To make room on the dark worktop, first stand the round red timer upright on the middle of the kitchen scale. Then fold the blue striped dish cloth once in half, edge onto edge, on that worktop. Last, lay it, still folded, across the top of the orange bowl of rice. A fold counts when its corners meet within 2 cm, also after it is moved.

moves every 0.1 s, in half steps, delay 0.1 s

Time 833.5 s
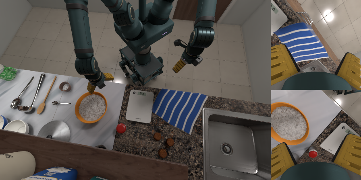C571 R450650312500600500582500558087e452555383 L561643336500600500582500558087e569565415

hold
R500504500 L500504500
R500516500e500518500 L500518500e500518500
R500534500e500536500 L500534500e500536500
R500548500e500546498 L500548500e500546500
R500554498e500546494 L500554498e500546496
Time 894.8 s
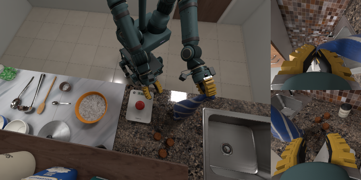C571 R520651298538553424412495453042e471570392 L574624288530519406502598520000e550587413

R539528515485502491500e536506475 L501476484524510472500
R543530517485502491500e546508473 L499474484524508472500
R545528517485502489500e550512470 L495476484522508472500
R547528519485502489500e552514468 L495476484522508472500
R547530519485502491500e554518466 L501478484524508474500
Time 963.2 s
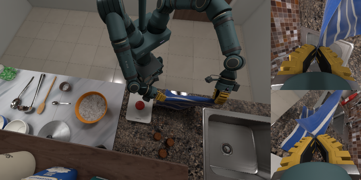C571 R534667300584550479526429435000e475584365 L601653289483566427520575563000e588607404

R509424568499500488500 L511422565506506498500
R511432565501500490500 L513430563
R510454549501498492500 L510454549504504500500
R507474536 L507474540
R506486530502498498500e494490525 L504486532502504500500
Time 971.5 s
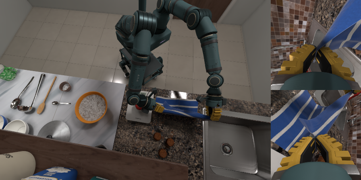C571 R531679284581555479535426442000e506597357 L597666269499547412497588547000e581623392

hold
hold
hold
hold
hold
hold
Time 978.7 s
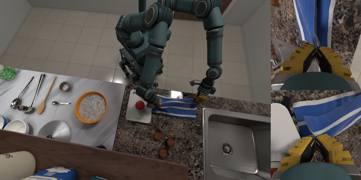C571 R528691295544589489586454477000e522597366 L596693300480578441528563573000e590613401

R497484484502504496500 L494442468486484505500
R497486482502504496500 L496448466484484505500
R497486482502504496500 L493450462484484505500
R497486482502504496500 L493458458486484503500
R497488480502504494500 L492468450484484503500
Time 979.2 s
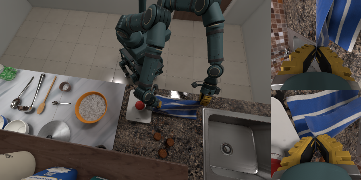C571 R527687291547587489583452473000e520597364 L595678291486568428516573567000e587609402

R496492478 L490476447484486505500
R496492476500504496500 L490480445484486505500
R498492478500504496500 L490482445484484503500
R496492478502504496500 L490484445486484503500
R496498476502504496500 L490490449486486503500
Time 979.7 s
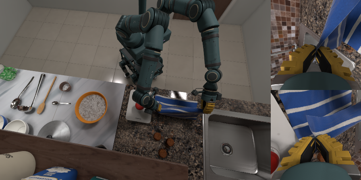C571 R527684285550586488580449470000e518599361 L592671278494558419504582558000e581615396

R496506476502504496500 L491500453488488503500
R496510478 L495510460490490503500
R497514480500502498500 L494516466492494503500
R495514482 L496522472494496502500
R495516484 L496522476496496502500
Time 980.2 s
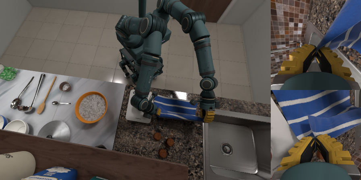C571 R526686279553584487578447467000e517604356 L590672265501550413497587549000e574629388

R497510490500500498500 L497514486
R500504496 L498504494
hold
hold
hold
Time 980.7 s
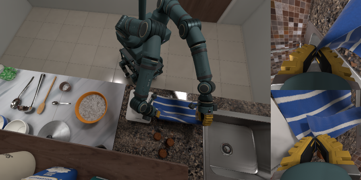C571 R525688277553584487577446467000e516605355 L589675263502549413495587548000e572632386

hold
hold
hold
hold
hold
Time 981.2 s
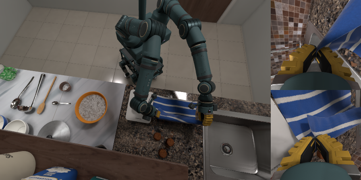C571 R525688277553584487577446467000e516605355 L589675263502549413495587548000e572632386

hold
hold
hold
hold
hold
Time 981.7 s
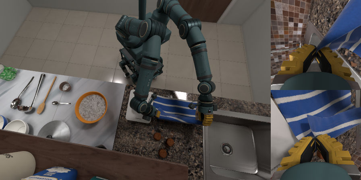C571 R525688277553584487577446467000e516605355 L589675263502549413495587548000e572632386

hold
hold
hold
hold
hold
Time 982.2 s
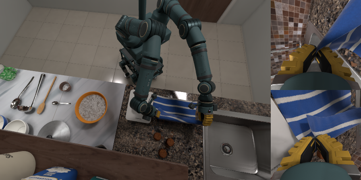C571 R525688277553584487577446467000e516605355 L589675263502549413495587548000e572632386

hold
hold
hold
hold
hold
hold
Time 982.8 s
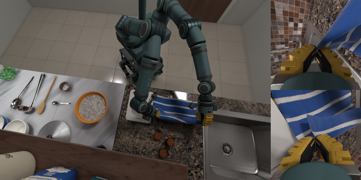C571 R525688277553584487577446467000e516605355 L589675263502549413495587548000e572632386

hold
hold
hold
hold
hold
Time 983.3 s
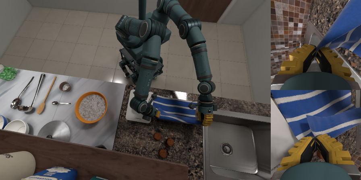C571 R525688277553584487577446467000e516605355 L589675263502549413495587548000e572632386

hold
R501500510500498502500 L505502518504504498500
R503502520500498504500 L509502537510510495500
R504502528498498504500 L510500549512514495500
R504502528498496504500 L506504550512514497500
R502504528498496504500 L508508550514516497500
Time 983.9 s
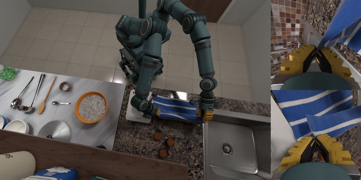C571 R526688280552585488579447468000e517603357 L591675269498553415500585553000e577625390

R504504528498496504500 L508510550514516497500
R504504528498496506500 L510512551514516495500
R504506528500496506500 L508516552514516495500
R504510526500496504500 L508522550514514497500
R504510524500496504500 L509528545514514497500
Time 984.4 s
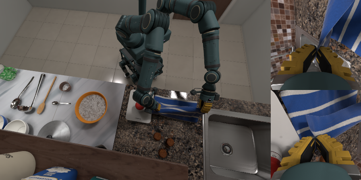C571 R526689288548587488582450472000e520600361 L593678282489563423511578562000e585615397

R504510522498496504500e515498513 L507532544514514497500
R501510520498496504500 L507532540512514497500
R503510516 L505536536512512497500
R501510514500498504500 L506540532510510497500
R501510512 L506540526508510497500
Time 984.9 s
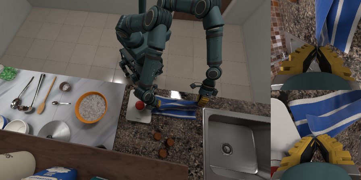C571 R527692294546588489585453475000e522599365 L595687294482572433522570568000e591613401

R501508512498498502500 L504540524508510497500
R501508510498498502500 L504540522508508497500
R501506508500498502500 L501536518508506497500
R500506504500498502500 L503524512
L502508504502502500500
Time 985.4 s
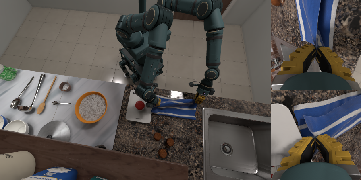C571 R527694296544589489586454477000e523599365 L595696299479576439528565571000e593616401

R500500500
hold
hold
hold
hold
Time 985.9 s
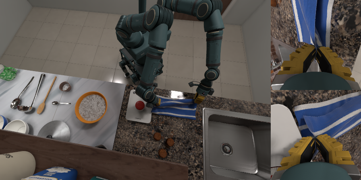C571 R528695296544589489586455477000e523599366 L596697300479577440529564571000e593616401

hold
hold
hold
hold
hold
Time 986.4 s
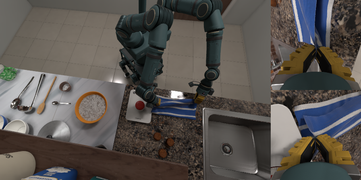C571 R528694296544589489586455477000e523599366 L596697300479577440529564571000e593616401

hold
hold
hold
hold
hold
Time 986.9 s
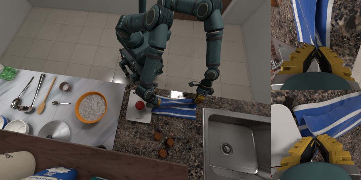C571 R528694296544589489586455477000e523599366 L596697300479577439529564571000e593616401

hold
hold
hold
hold
hold
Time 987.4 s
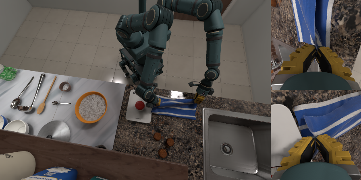C571 R528695296544589489586455477000e523599366 L596697300479577439529564571000e593616401

hold
hold
hold
hold
hold
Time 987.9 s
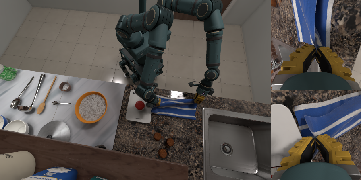C571 R528695296544589489586455477000e523599366 L596697300479577439529564571000e593616401

hold
hold
hold
hold
hold
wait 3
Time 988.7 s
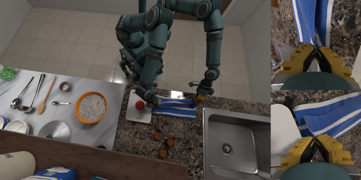C571 R528695296544589489586455477000e523599366 L596697300479577439529564571000e593616401

hold
hold
hold
hold
hold
hold
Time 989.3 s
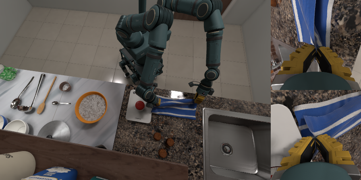C571 R528695296544589489586455477000e523599366 L596697300479577439529564571000e593616401

hold
hold
hold
hold
hold
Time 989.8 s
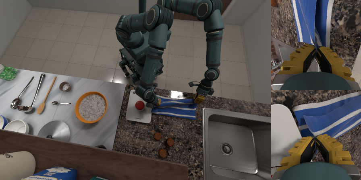C571 R528695296544589489586455477000e523599366 L596697300479577439529564571000e593616401

hold
hold
hold
hold
hold
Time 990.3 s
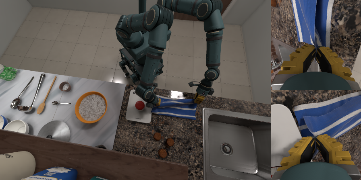C571 R528695296544589489586455477000e523599366 L596697300479577439529564571000e593616401

hold
hold
hold
hold
hold
R500492494500498500500 L497478486496496500500
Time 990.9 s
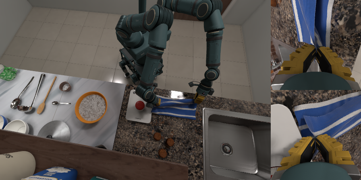C571 R528695296544589489586455477000e523599366 L596697300479577439529564571000e593616401

R499486486 L494456474492490503500
R497482482500496500500 L494444466488488503500
R497482482 L494446466488488503500
R499482482500496500500 L496448466490488503500
R499484480 L493448464490488503500
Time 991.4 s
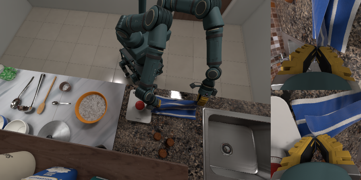C571 R527691293544589491587455479000e523599365 L594686293483571432521570568000e590614401

R498488478500496502500 L491456459488486505500
R496490476 L491466453488486505500
R496494472498496500500 L492478446488484505500
R496496470498496500500 L490484445488484503500
R496498468 L490490443488484503500
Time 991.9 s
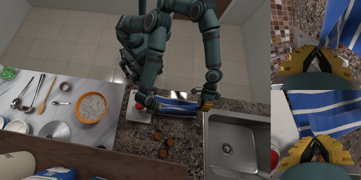C571 R526688286544589492588455483000e522601362 L592677281489564424510577563000e583615397

R496498468500498500500 L490490441486486503500
R494498468500496500500 L490492441486486503500
R494498472500496502500 L488494449488486503500
R497504488500496504500 L495508482496494502500
R500510502500496506500 L501522514504504500500
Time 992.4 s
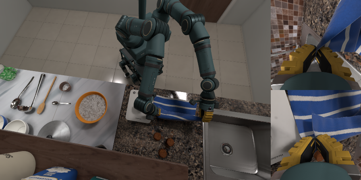C571 R525687279543590493589457485000e520606357 L589675267498555417501583555000e575627389

R503512512500496506500 L508530533508508497500
R501514514500496506500 L505532536510510497500
R501514516500496506500 L507534538512512495500
R503512518500496506500 L507534540514512495500
R505512520500496506500 L507532540516512497500
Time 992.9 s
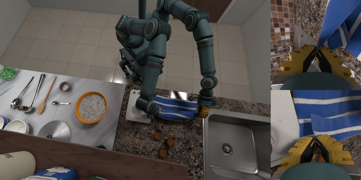C571 R525691282538592495592462488000e522607357 L591683275493562422508578562000e579624391

R503512518500496504500 L507534538516514497500
R503514518500496504500 L507534538516514495500e508492505
R503514520500496506500 L509534539516514495500e504492506
R503512520500496506500 L507532540514512497500
R503512520500496506500 L507536540516512497500
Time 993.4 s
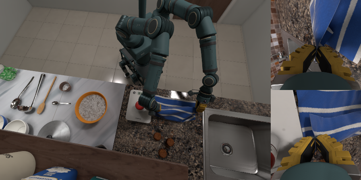C571 R526694287534594497594466492000e525606360 L593692286486573433518569570000e582621393

R503512518500496504500 L507530536514512497500
R501512520500496504500 L507528536514512497500
R503512520 L507524536512510497500
R505512520 L504522532510508497500
R503512520 L504518530508508497500
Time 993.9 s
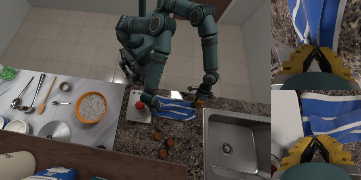C571 R527697292531595498595469494000e528606362 L594699295482580443527560576000e585620395

R501510518 L504516526508506497500
R501504512 L503508516
R500502504 L500504506
hold
L500500500
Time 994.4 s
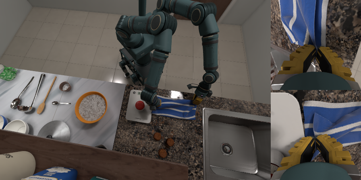C571 R528699295531595498595469494000e529605364 L595702300482583447531556577000e586618396

hold
hold
hold
hold
hold
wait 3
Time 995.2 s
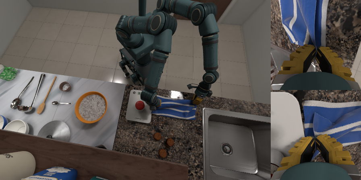C571 R528699295531595498595469494000e529605364 L595702300482583447531556577000e586618396

hold
hold
hold
hold
hold
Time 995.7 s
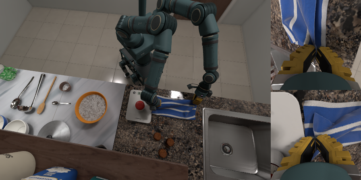C571 R528699295531595498595469494000e529605364 L595702300482583447531556577000e586618396

hold
hold
hold
hold
hold
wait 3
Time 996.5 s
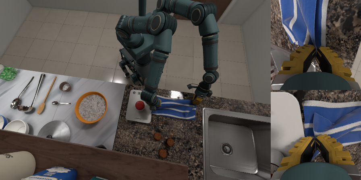C571 R528699295531595498595469494000e529605364 L595702300482583447531556577000e586618396

hold
hold
hold
hold
hold
hold
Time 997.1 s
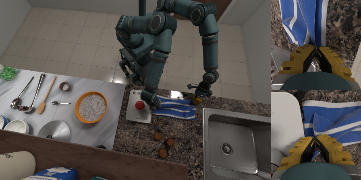C571 R528699295531595498595469494000e529605364 L595702300482583447531556577000e586618396

hold
hold
hold
hold
hold
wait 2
